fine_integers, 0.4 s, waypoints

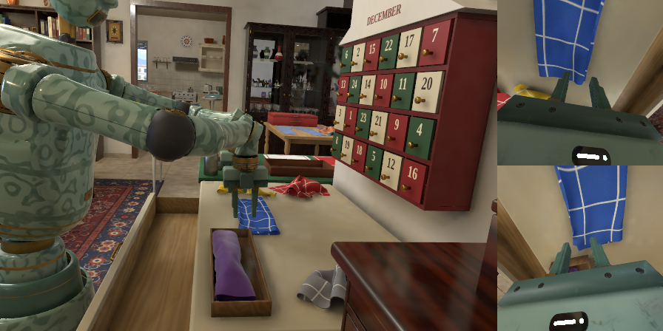R 590 -85 798, 4 -1 -100, 100 1 4, 37. L 589 127 801, 4 0 -100, -100 1 -4, 37. Base. Camera 481 -964 1118, 12 97 -21, 99 -11 6
58981,-8527,79765,21881,22003,313,3682,58874,12656,80052,-21976,22121,-441,3717,0,0,0

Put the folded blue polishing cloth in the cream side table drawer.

59148,-8669,76093,21789,21914,518,3682,59050,12542,76257,-21912,22076,-672,3717,-14,4,-1
